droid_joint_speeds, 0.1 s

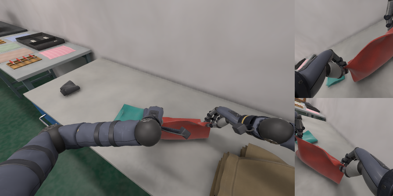R joints 70 86 -89 128 43 -26 62, 478 -270 930, 21 33 -92, 95 15 27, 1, tips 17 39 124, 22 56 126, 4 55 126, -12 49 122, -28 50 109. L joints 60 16 -79 120 12 -97 77, 478 -46 931, 27 -7 -96, -95 15 -27, 0, tips 15 -37 125, 21 -52 126, 4 -53 126, -13 -47 122, -28 -49 109. Torso joints 669. Base. Head 0 42. Camera 134 0 1388, 74 0 -67, 0 -100 0

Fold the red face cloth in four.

[-0.36, 0.08, -0.09, 0.08, -1.28, 0.22, 0.88, 1.00, 0.000, 0.000, 0.000, 0.000, 0.000, 0.000, 0.000, 0.000, 0.000, 0.000, 0.000, 0.000, 0.000, 0.000, 0.000, -0.20, 0.09, -0.25, 0.11, -0.44, 0.15, 0.14, 1.00, 0.000, 0.000, 0.000, 0.000, 0.000, 0.000, 0.000, 0.000, 0.000, 0.000, 0.000, 0.000, 0.000, 0.000, 0.000, 0.000, 0.000, 0.000, 0.00, 0.00, 0.00]
